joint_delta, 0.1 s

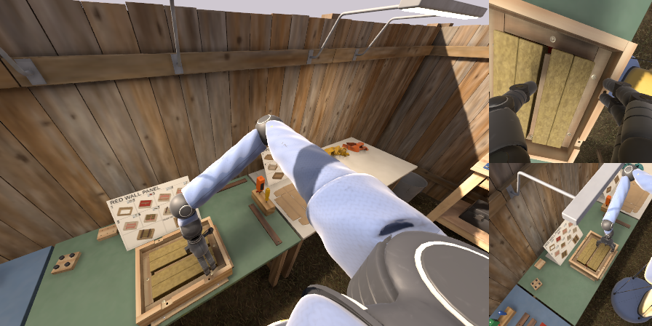R joints 86 21 -118 119 -65 -18 -10, 537 -31 116, 0 0 -100, -97 -25 0, 119, tips 0 -73 177, 15 68 178, -15 68 178. Torso joints 905. Base. Camera 135 -46 935, 71 -38 -60, -47 -88 0

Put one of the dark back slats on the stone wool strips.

R515558476510525500339483t500508500i500488500m500488500 B500500500
